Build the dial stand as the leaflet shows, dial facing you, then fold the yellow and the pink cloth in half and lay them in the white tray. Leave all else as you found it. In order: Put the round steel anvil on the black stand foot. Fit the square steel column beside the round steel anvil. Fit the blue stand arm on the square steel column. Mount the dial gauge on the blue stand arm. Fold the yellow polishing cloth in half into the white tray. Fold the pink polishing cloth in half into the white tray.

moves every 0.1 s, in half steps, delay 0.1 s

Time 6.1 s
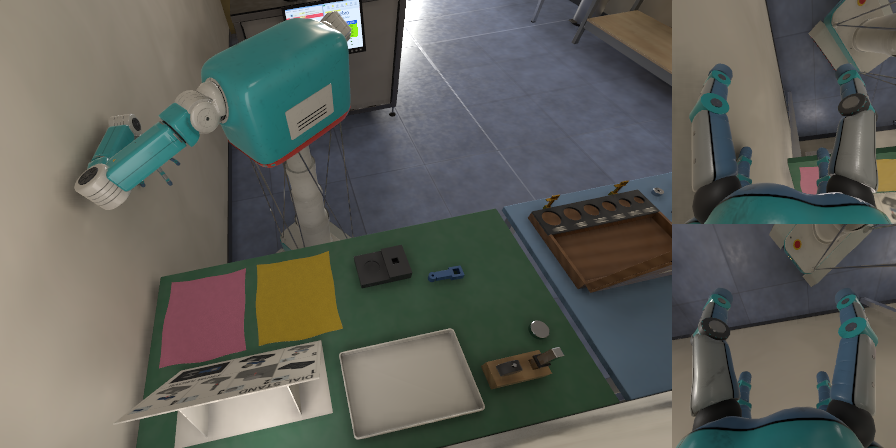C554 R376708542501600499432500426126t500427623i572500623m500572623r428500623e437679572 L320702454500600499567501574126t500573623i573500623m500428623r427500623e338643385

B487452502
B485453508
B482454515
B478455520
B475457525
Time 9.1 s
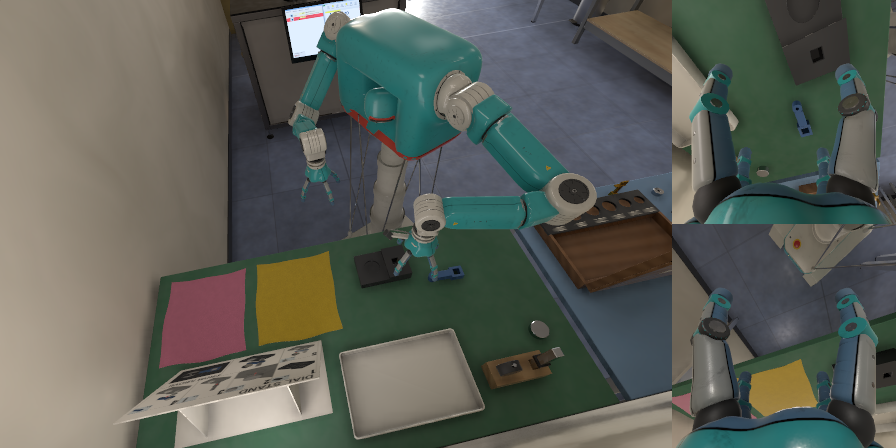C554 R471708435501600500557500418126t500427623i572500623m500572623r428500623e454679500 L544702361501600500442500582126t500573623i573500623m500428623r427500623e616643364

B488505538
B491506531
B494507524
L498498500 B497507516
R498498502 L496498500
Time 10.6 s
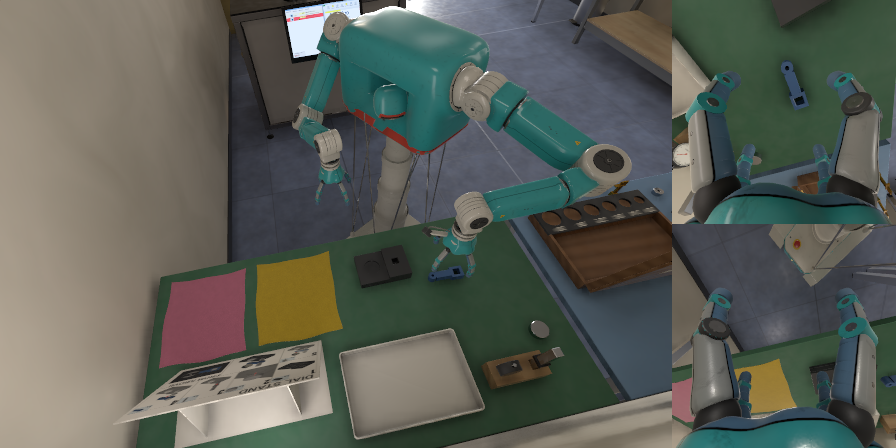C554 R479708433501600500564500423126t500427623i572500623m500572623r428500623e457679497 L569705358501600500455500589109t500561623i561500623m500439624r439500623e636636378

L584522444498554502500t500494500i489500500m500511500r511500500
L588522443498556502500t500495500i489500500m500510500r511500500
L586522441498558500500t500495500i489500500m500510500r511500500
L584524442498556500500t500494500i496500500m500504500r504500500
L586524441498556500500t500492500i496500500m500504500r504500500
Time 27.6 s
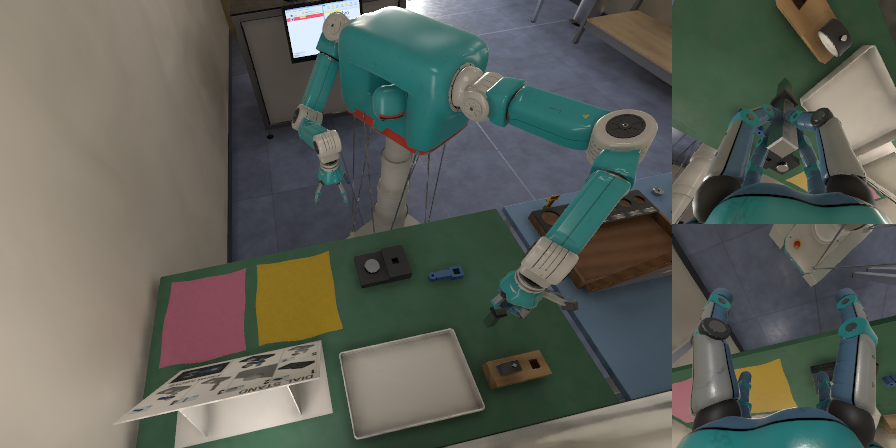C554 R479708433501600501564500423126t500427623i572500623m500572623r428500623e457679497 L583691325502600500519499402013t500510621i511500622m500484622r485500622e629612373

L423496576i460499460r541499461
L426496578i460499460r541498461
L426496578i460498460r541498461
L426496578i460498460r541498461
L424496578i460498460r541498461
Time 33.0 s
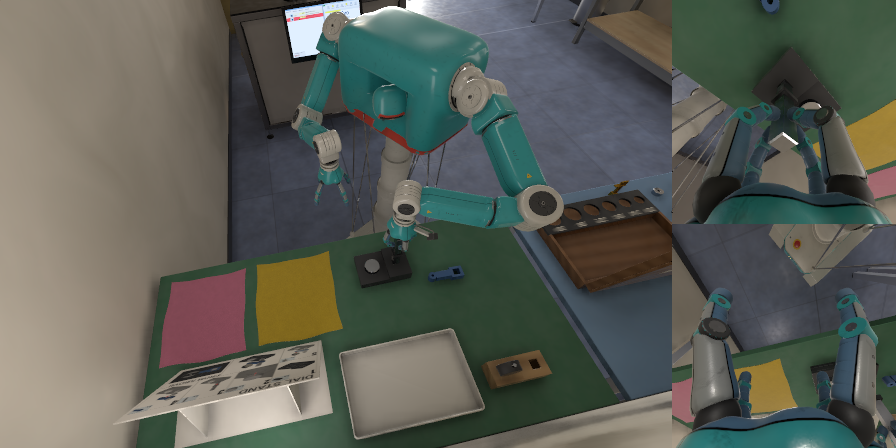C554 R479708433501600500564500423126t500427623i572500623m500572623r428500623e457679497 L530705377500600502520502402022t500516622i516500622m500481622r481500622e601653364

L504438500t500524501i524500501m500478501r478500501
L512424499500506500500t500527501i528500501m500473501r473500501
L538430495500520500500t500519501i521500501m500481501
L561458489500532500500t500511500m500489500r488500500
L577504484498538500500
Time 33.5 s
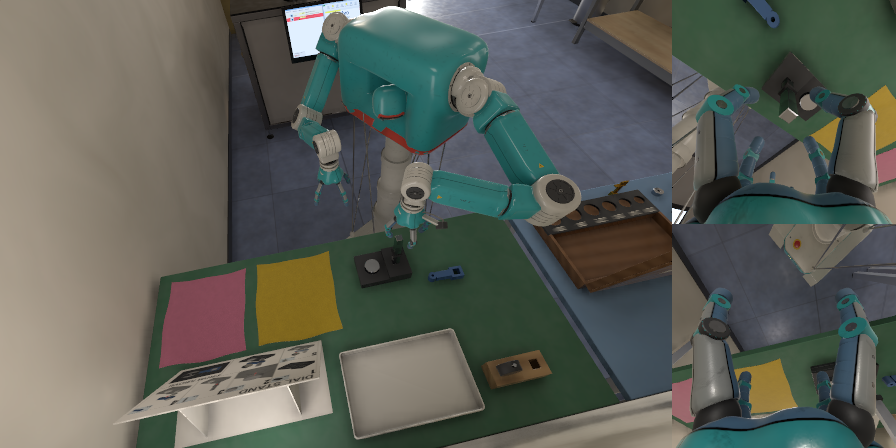C554 R479708433501600500564500423126t500427623i572500623m500572623r428500623e457679497 L537690375500600502507502400081t500547623i547500624m500453624r453500623e609640362

L581540482498542500500
L577558482498542500500
L573564483498538500500
L569568483498536500500
L569570483498536500500
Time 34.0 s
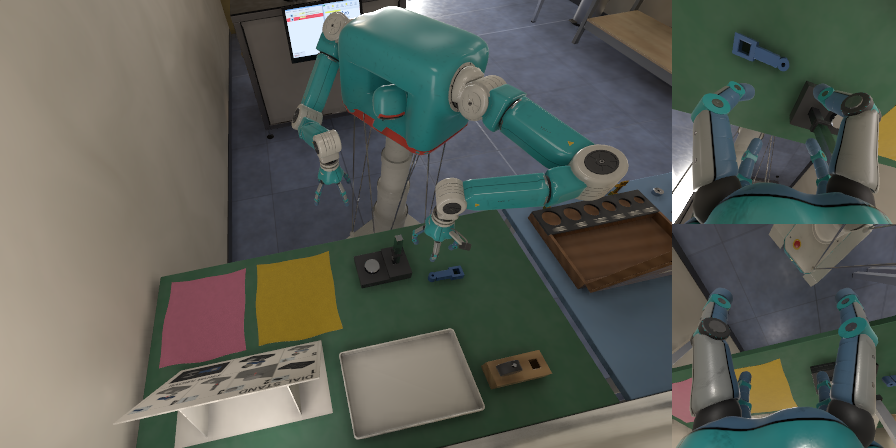C554 R479708433501600500564500423126t500427623i572500623m500572623r428500623e457679497 L558706371500600501470501405084t500549623i549500623m500452623r451500623e626629370

L567572485498536500500
L561572485498532500500
L553572488498528500500
L543564491500524500500
L528548494500514500500
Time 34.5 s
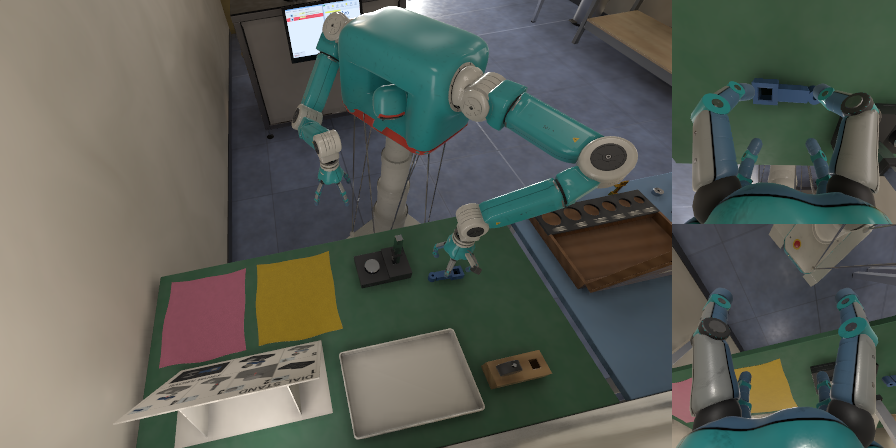C554 R479708433501600500564500423126t500427623i572500623m500572623r428500623e457679497 L573725367500600501444501417084t500549623i549500623m500452623r451500623e632630374

L514530497498506500500
L506514500
L502502500
hold
hold
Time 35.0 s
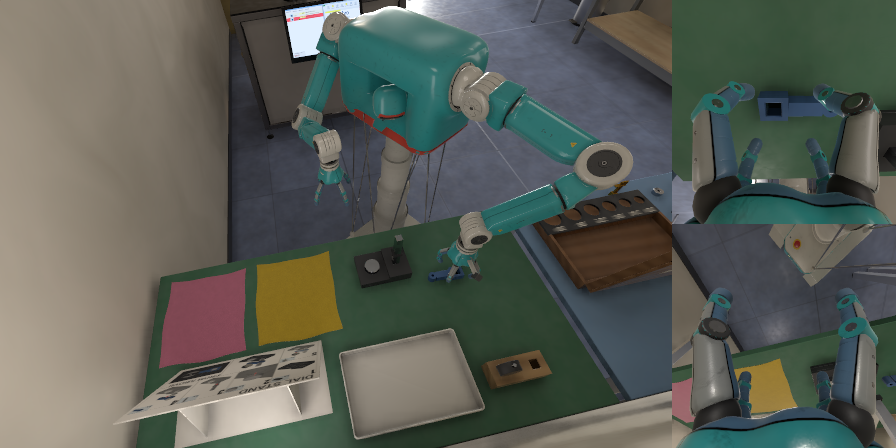C554 R479708433501600500564500423126t500427623i572500623m500572623r428500623e457679497 L575730367500600500441500419084t500549623i549500623m500452623r451500623e632633375

L500508502t500495500i496500500m500504500r505500500
L500522504
L500534504t500495500i495500500m500505500
L502538504t500495500i495500500m500505500r505500500
L500534502t500495500i495500500m500505500r505500500
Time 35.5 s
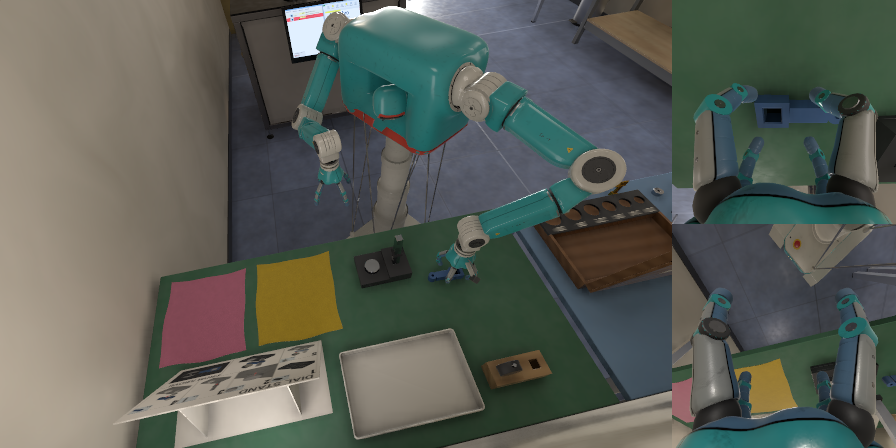C554 R479708433501600500564500423126t500427623i572500623m500572623r428500623e457679497 L575737368500600500441500419073t500543623i544500623m500456623r456500623e632639376

L500528502t500495500i495500500m500505500r505500500
L500514500t500495500i495500500m500505500r505500500
Lt500495500i495500500m500505500r505500500
Lt500495500i495500500m500505500r505500500
Lt500495500i494500500m500506500r505500500
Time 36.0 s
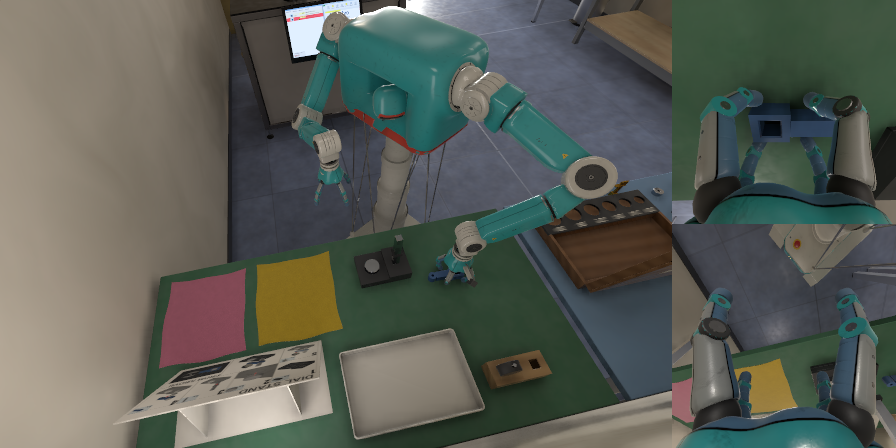C554 R479708433501600500564500423126t500427623i572500623m500572623r428500623e457679497 L575741368500600500441500419059t500535623i537500623m500463624r463500623e632643376

L502498502502500500500t500495500i494500500m500506500r506500500
Lt500495500i494500500m500506500r506500500
L500498500t500495500i497500500m500501500r506500500
Lt500495500i500500499r506500499
Lt500495500m500500499r506500500
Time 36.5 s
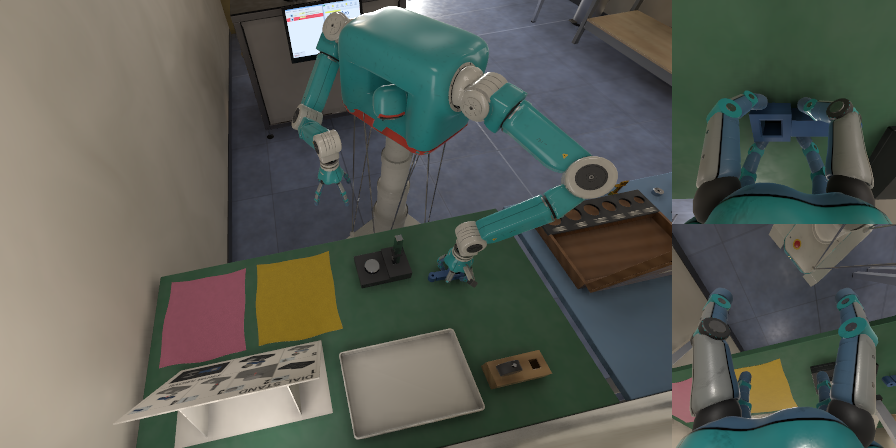C554 R479708433501600500564500423126t500427623i572500623m500572623r428500623e457679497 L575741368500600501441501419048t500527623i533500624m500466624r471500623e632643376

Lt500495500r505500500
Lt500495500r505500500
Lt500495500r505500500
Lt500499500m500502500r502500500
Lt500487494i480500494m500522493r520500491
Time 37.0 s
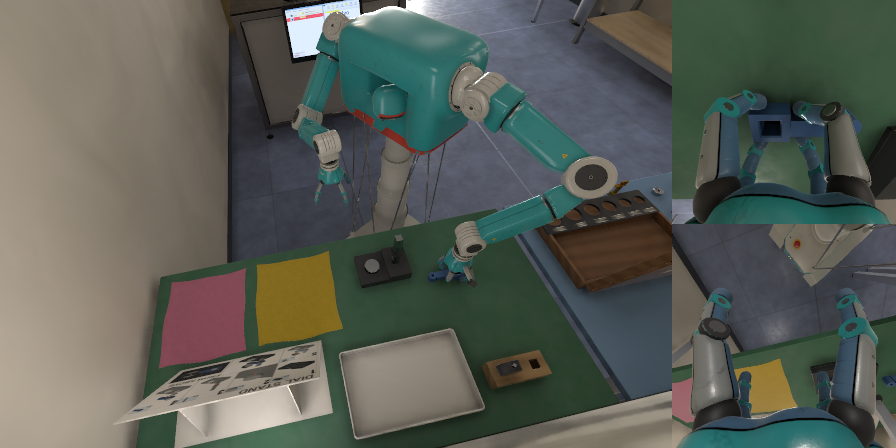C554 R479708433501600500564500423126t500427623i572500623m500572623r428500623e457679497 L575741368500600501441500419044t500522624i534500623m500466623r476500624e632643376

L502494502t500475485i462500481m500539480r536500476
L502480500t500467475i454500468m500547467r543500462
L500458500t500469477i456500469m500545469r542500464
L496428502
L490406505
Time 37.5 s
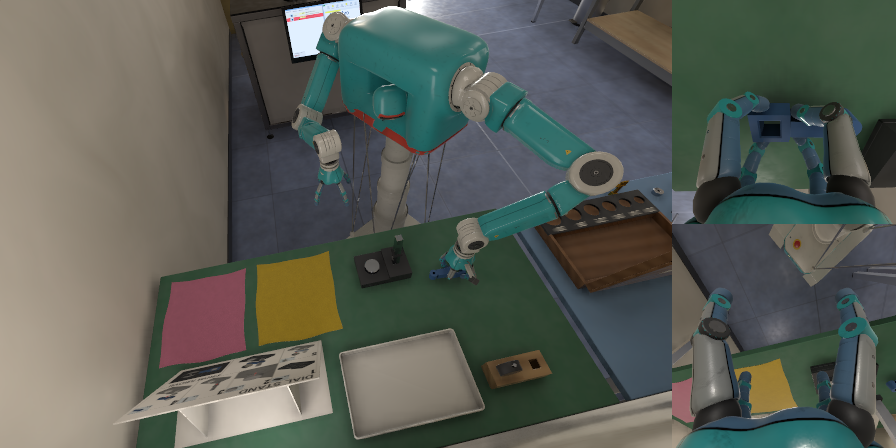C554 R479708433501600500564500423126t500427623i572500623m500572623r428500623e457679497 L575733368500600500441500419037t500519622i530500622m500470622r479500622e632635375

L482394505
L475392508
L463396509
L453400512500498500500
L441406514
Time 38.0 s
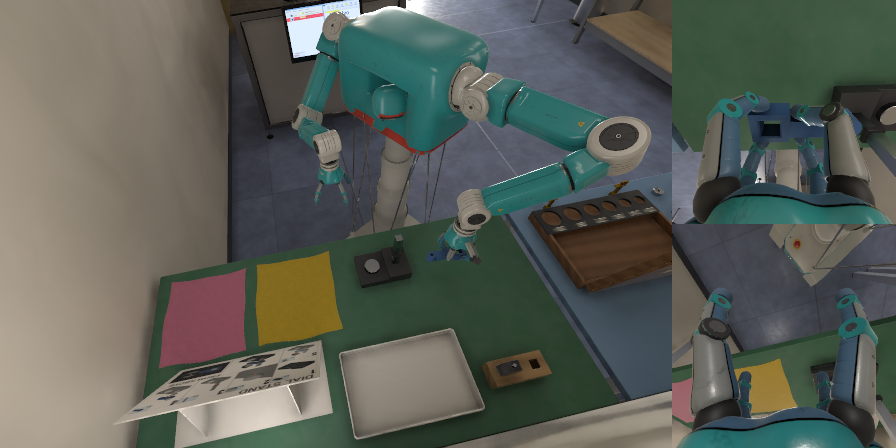C554 R479708433501600500564500423126t500427623i572500623m500572623r428500623e457679497 L566705369500600500442500419036t500519622i530500622m500470622r479500622e629614373

L431414515
L423424518
L415432518500498500500
L407444519
L403456519500498500500
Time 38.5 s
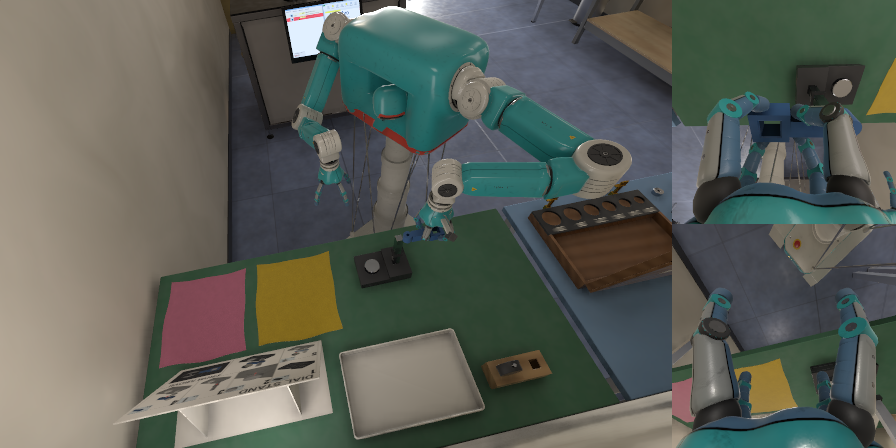C554 R479708433501600500564500423126t500427623i572500623m500572623r428500623e457679497 L544686374500600500443500418036t500519622i530500622m500470622r479500622e616630364

L405478519500496500500
L415502518t500471479
L445522512
L476530506
L496520502
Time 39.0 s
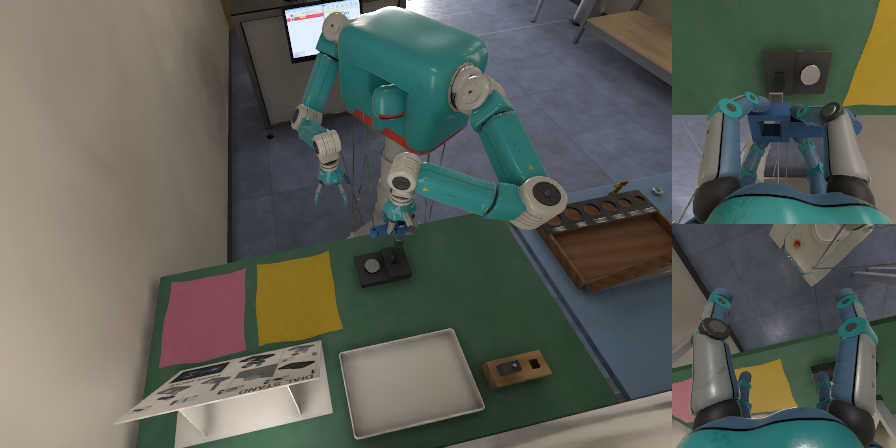C554 R479708433501600500564500423126t500427623i572500623m500572623r428500623e457679497 L526688377501600499445500417037t500519622i530500622m500470622r479500622e595643359

hold
hold
hold
L502510500500500502500
L502526498502500502500
L502532498504498502500
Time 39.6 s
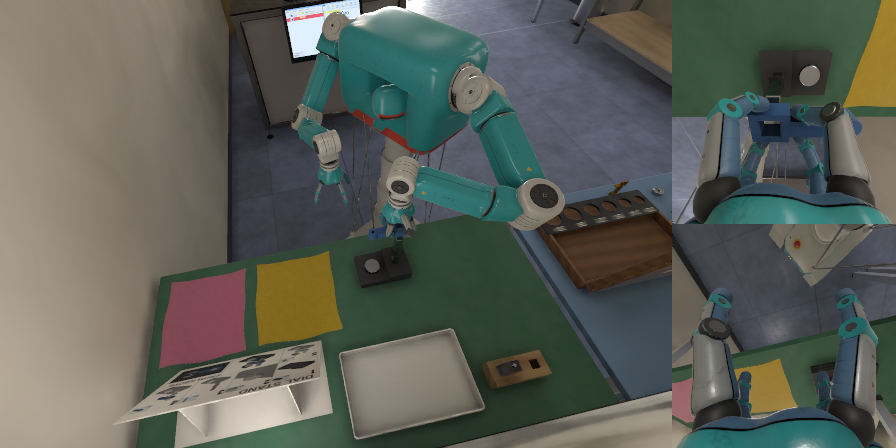C554 R479708433501600500564500423126t500427623i572500623m500572623r428500623e457679497 L526691377500600500444500417037t500519622i530500622m500470622r479500622e596645360

L502530498
L502524500
L502516502
L500510502
L500510500
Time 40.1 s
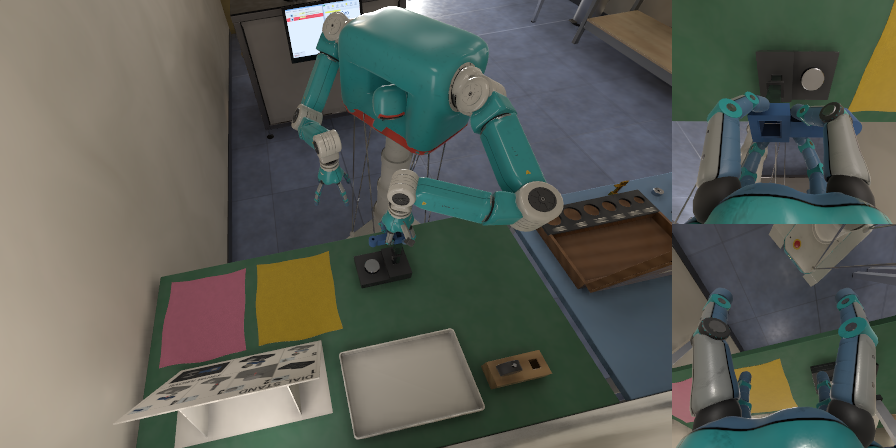C554 R479708433501600500564500423126t500427623i572500623m500572623r428500623e457679497 L526698376499600501445501416037t500519622i530500622m500470622r479500622e597648361

hold
hold
hold
L500514502
L502532502e503524510
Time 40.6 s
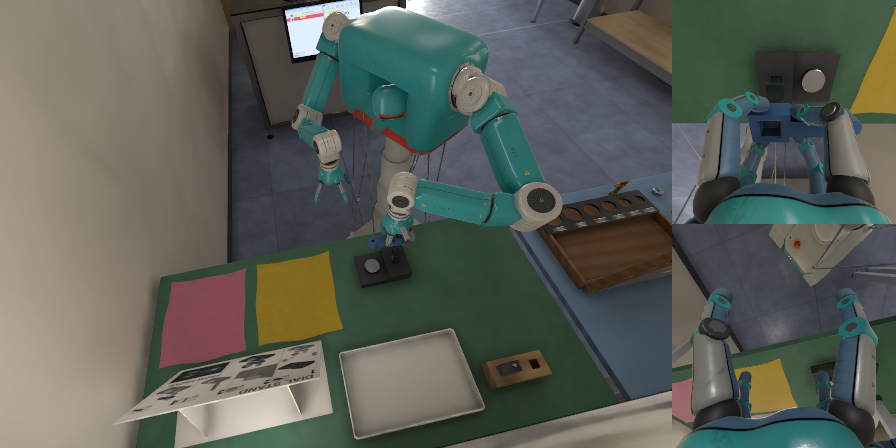C554 R479708433501600500564500423126t500427623i572500623m500572623r428500623e457679497 L526700376499600501445501416037t500519622i530500622m500470622r479500622e597649361

L502546500
L502550500
L500548500500502500500
L502542500
L500532502
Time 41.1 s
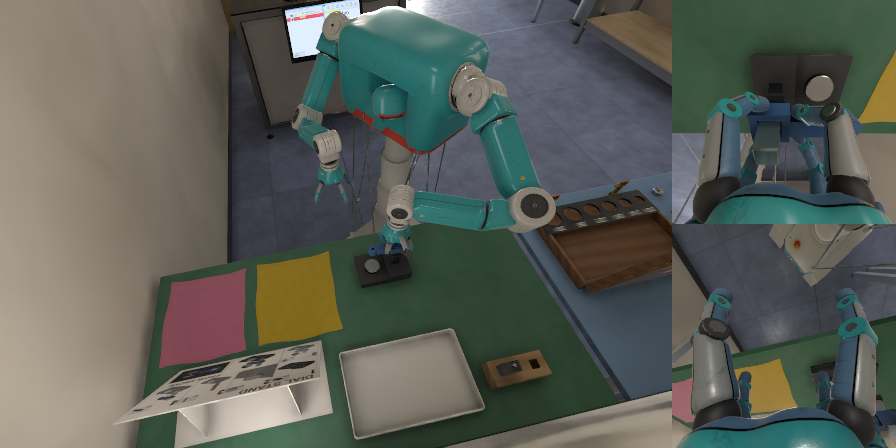C554 R479708433501600500564500423126t500427623i572500623m500572623r428500623e457679497 L526713376500600502444501417037t500519622i530500622m500470622r479500622e597656364

L502524502
L502512500
hold
hold
L502504500t500477486i464500479m499537479r535500475
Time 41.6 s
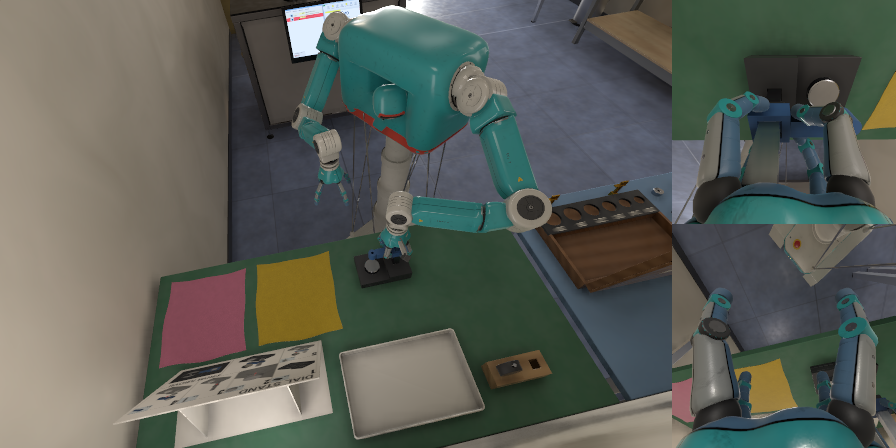C554 R479708433501600500564500423126t500427623i572500623m500572623r428500623e457679497 L526717377500600502444501417037t500519622i530500622m500469622r479500622e597657365

L502502500t500492496i486500495m500514495r514500494
L502498500t500501500i501500500m500499500r499500500
L502494500t500502500i502500500m500498500r498500500
L502484500t500503500i503500500m500497500r497500500
L500468500t500503500i503500500m500497500r497500500
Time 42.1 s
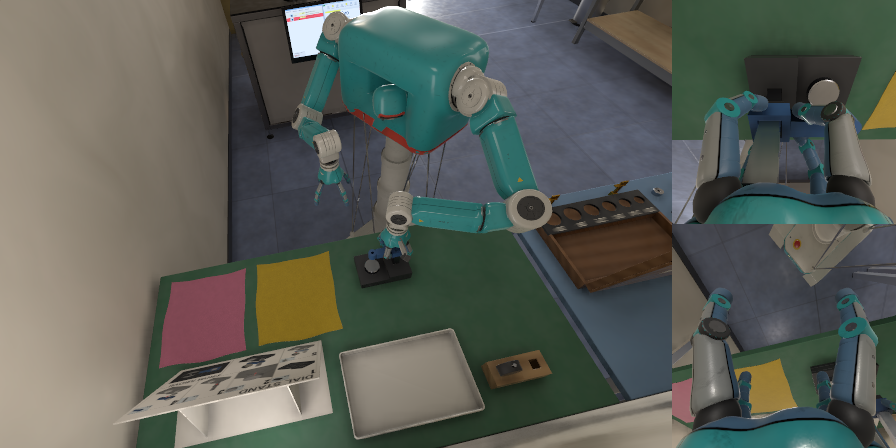C554 R479708433501600500564500423126t500427623i572500623m500572623r428500623e457679497 L526716377500600502444501417042t500522622i533500622m500467623r476500623e598656364

L500440502t500516500i513500500m500488500r484500499
L502416502t500522501i518500501m500481500r477500500
L502404502t500518501i513500501m500487500r482500500
L502400502i504500500m500496500r491500500
L502398502i497500500m500504500
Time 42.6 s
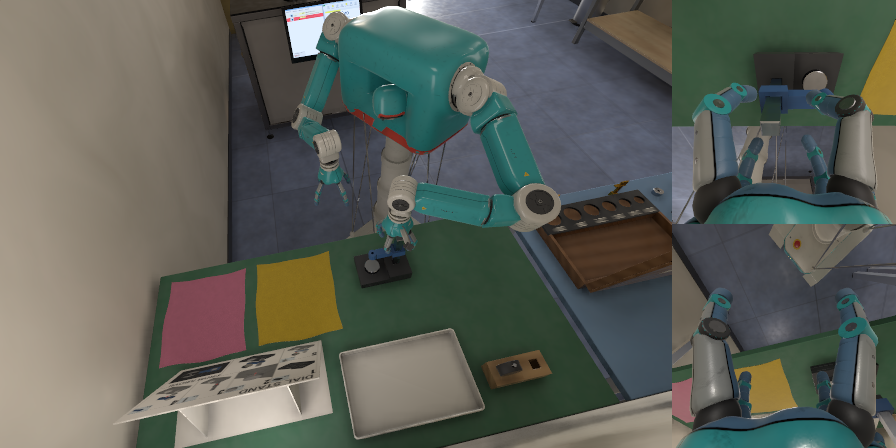C554 R479708433501600500564500423126t500427623i572500623m500572623r428500623e457679497 L526697376499600501445501417080t500544623i548500623m500451623r456500623e597646360

L500398502e491442483
L500400502e487436485
L502406502500500498500e487436489
L502438502e492448495
L500472502498500500500e498470496
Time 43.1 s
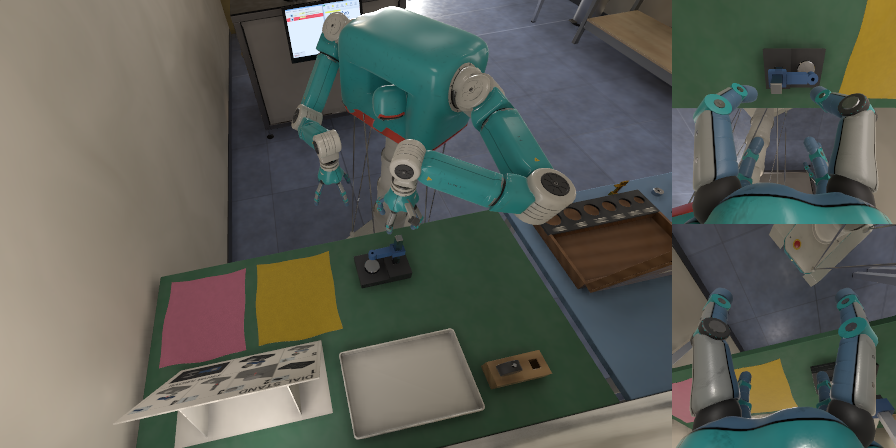C554 R479708433501600500564500423126t500427623i572500623m500572623r428500623e457679497 L526671376500600501445501417077t500545623i545500623m500455623r455500623e595630357

Le502488498
hold
hold
hold
hold
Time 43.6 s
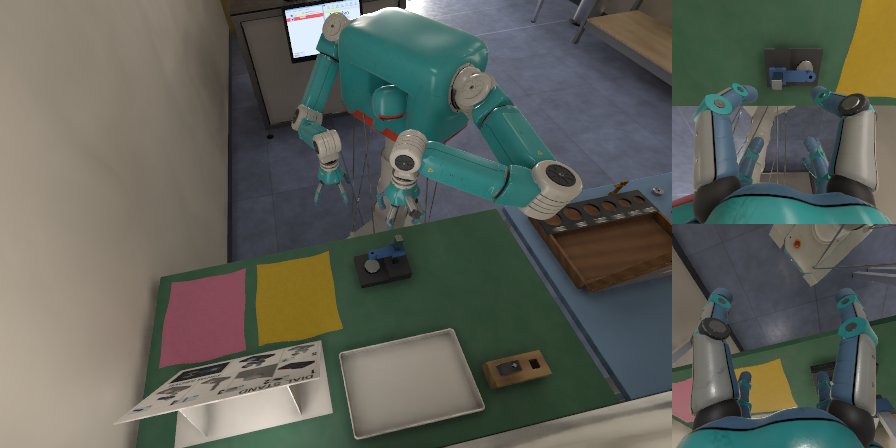C554 R479708433501600500564500423126t500427623i572500623m500572623r428500623e457679497 L526670376500600500445500417077t500545623i545500623m500455623r455500623e595628357

hold
B502500503
B507500511
B514500525
L502498498 B522501539
B529502550
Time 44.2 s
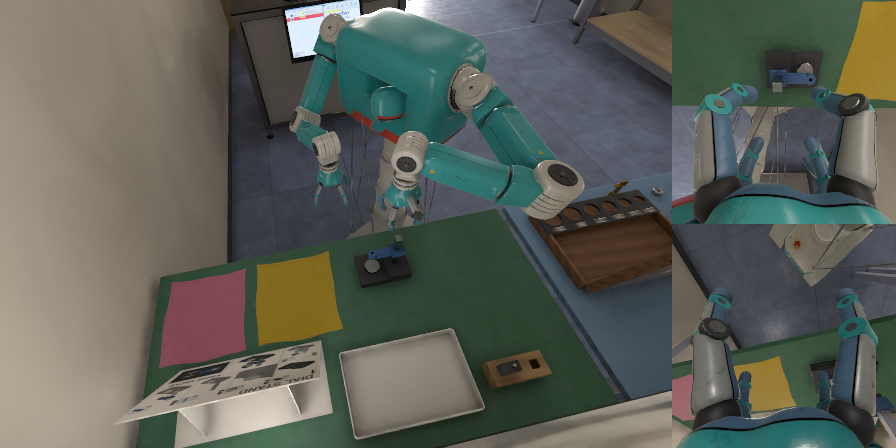C554 R479708428501600500567500426126t500427623i572500623m500572623r428500623e452679487 L528670373500600500449500414077t500545623i545500623m500455623r455500623e599628357

R500498496 B535504557
B540505560
R502498500 B543507561
B545508560
L502500500 B546510557
